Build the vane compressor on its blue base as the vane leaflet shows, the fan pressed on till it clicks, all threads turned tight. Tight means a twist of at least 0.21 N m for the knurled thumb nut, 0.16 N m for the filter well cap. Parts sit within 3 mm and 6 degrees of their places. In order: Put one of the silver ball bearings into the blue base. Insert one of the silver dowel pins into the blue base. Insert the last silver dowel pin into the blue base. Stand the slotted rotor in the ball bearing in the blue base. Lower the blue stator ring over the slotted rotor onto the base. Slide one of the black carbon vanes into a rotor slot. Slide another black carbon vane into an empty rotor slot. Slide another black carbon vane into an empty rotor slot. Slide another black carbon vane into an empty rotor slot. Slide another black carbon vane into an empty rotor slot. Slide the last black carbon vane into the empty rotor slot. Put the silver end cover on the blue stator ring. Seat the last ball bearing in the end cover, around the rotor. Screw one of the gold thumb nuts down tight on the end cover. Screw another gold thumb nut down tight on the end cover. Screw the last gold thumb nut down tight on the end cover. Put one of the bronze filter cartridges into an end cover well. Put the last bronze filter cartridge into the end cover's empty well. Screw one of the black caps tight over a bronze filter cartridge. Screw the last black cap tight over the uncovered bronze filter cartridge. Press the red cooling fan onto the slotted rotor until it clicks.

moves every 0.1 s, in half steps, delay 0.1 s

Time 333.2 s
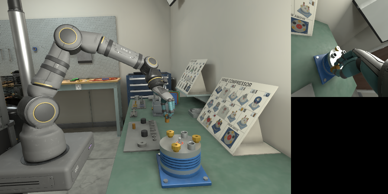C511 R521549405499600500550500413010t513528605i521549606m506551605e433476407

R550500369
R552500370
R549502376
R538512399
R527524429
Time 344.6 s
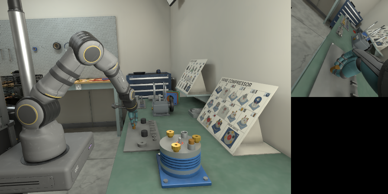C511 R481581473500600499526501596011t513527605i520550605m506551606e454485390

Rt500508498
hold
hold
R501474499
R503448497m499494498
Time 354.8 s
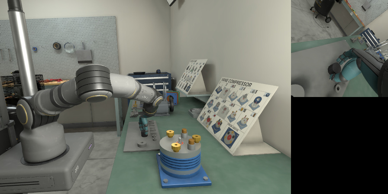C511 R496582448500600500468500595043t512512605i520567605m506567605e466511362

hold
hold
Rt500504500i500497500m500497500
Rt500507500i500495500m500495500
hold
Rt500506500i500495500m500495500
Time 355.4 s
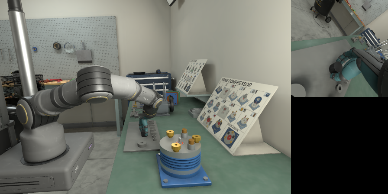C511 R496584448500600500468500595035t512516605i520564605m506564605e466512362

Rt500505499i500495500m500495500
Rt500505499m500495500
Rt500503499i500499500m500499500
Rt501509498i499497500m499497499
Rt502516496i499494499m499494498
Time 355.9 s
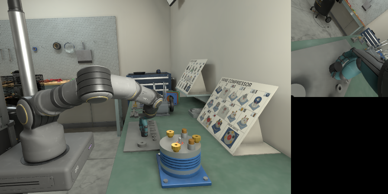C511 R496584448500600500468500595029t512519605i520561605m506561606e466512362

Rt502517495i499493498m499492497
Ri499491498
Rm500492497
Rt501515496
Rt500515496
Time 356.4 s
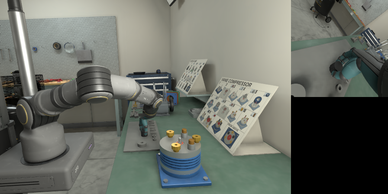C511 R496584448500600500468500595026t513522604i520561605m505560605e466512362

hold
hold
R500474500
R500448497
R501412493
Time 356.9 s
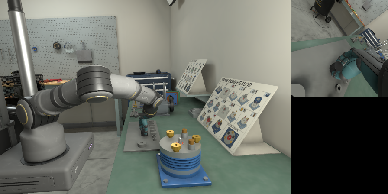C511 R496582448500600500468500595026t513521604i520560605m505560605e466512362

R504390484
R509378470
R514378453500498500500e467464474
R521392429e465476464
R526410409
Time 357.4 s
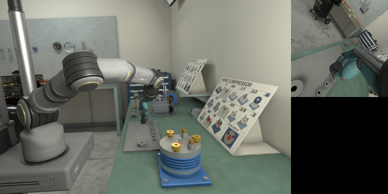C511 R497562444500600500468500595026t513521604i520560605m505560605e461503359

R533436390500498500500
R535460379
R539480372499496501500
R539492369
R541498367
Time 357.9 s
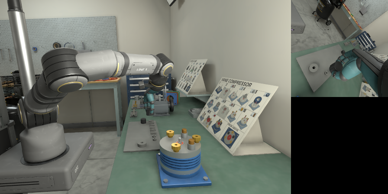C511 R504548420500600500467500594026t513521604i520560605m505560605e453502350

R539500372500498500500
R534502389e492522476
R526502414e497518483
R516502446e501514490
hold
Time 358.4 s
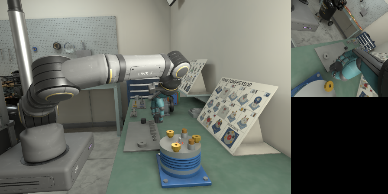C511 R511548397500600501465500594026t513521604i520560605m505560605e451505344

hold
hold
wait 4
R500500503
Rt499515496m501492498
hold
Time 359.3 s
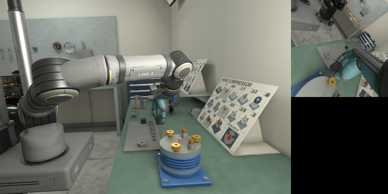C511 R512548395500600500465500594026t513521604i520560605m505560605e451506343

hold
hold
B503503500
Rt503515496 B512512500
B523523499
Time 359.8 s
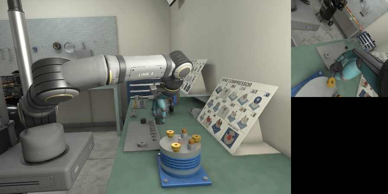C511 R512548395500600500465500594026t510521604i520560605m506560605e451506344

B529529499
B526526499
B516516499
hold
hold
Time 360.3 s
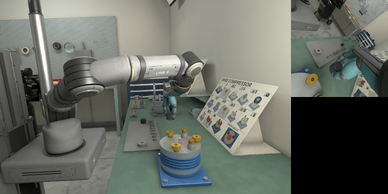C511 R523549408500600500466500594026t512521604i520560605m506560605e462506355

hold
hold
R501498499
R503488489
R508478472
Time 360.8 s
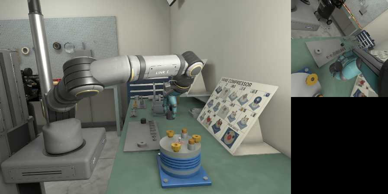C511 R523548407500600500466500594026t512521604i520560605m506560605e462506355

R518478440500498500500
R530486407t503516496m499492497
R537496383
R539500375499498501500
R536506375499496501500
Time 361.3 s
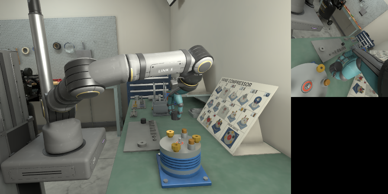C511 R527545394500600500465500594026t512521604i520560605m506560605e463507355

R537514383
R526532412
R516544446
R506538476
hold
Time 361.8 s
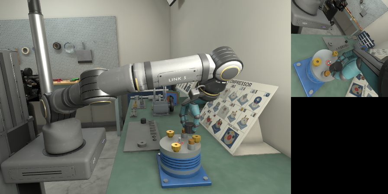C511 R533549373500600501463499593026t513521604i520560605m505560605e469514359

hold
R500502500
hold
hold
R500504500
R501508499501500501500t500516496m500493498
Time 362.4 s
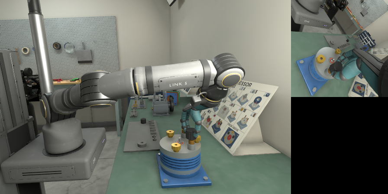C511 R534552371500600500463500593026t513521604i520560605m505560605e470515359

R501512499
R501514499502500504500
R500514497
R500514497502500504500
R501514499
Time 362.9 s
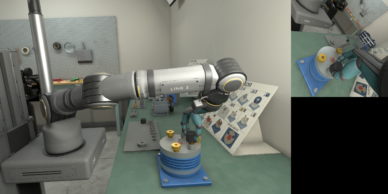C511 R534554371498600501463499593026t512521604i520560605m506560605e471516359

R500514500
R500514500
R500512500
R500508500
hold
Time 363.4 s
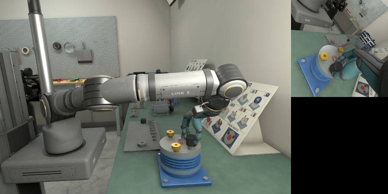C511 R534558371497600501463498593026t512521604i520560605m506560605e471518359

hold
R500502500500548500500t502515497e453492450
R500502500500598500500
R499500499500638500500
R499500499501652499500t501514497m500494498
R500502500503656500500e358412461
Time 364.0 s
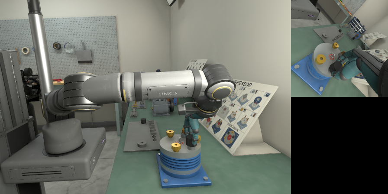C511 R534558371498600501504499600026t512521605i520560605m506560605e459514349

R499502501504656498500
R500502503504656498500
R500504503501650499500
R500506503501636499500
R500506500501620499500t503514496i499494498
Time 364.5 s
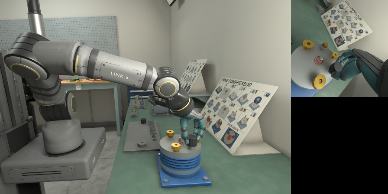C511 R534558371500600502586499551027t511520605i520559605m506559605e436490352

R500506500501606499500e523422668
R500502500500600500500t505514497
R500500500499598499500
R503500500499598499500
R503500500499610499500
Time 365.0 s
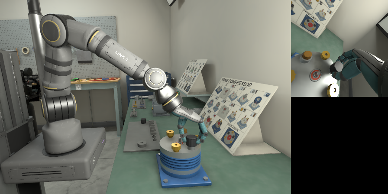C511 R533558371502600502593499464026t511521604i520559605m506560604e440473384

R503500500497628500500
R503500500497644500500
R503502500496652502500e602552503
R503502500496654502500
R503502500497654503500
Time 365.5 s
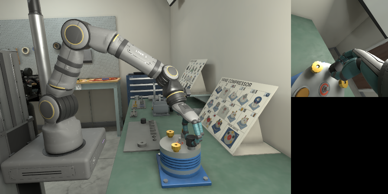C511 R533558371504600500530499405027t512520605i520559605m506559604e451476391

R503502500497654503500
R500502500499654504500
R500502500499624504500t505515496m499496499
R500502500499580504500t505513497i499495499
R500502500500540503500t502506499i499498500m500498500
